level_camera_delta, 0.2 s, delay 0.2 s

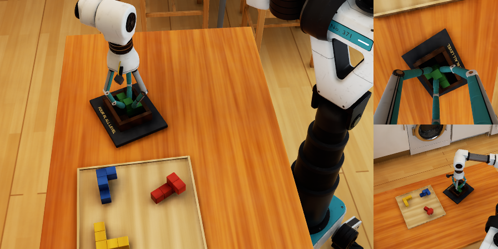R -158 981 956, 0 100 3, -85 -1 52, 23, tips 0 -17 200, 16 9 199, -17 11 200. Base. Camera 1050, 0 75 66, 100 0 0

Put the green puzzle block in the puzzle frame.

R500509500500500500485t500511497i496497499m514486494 B500500500
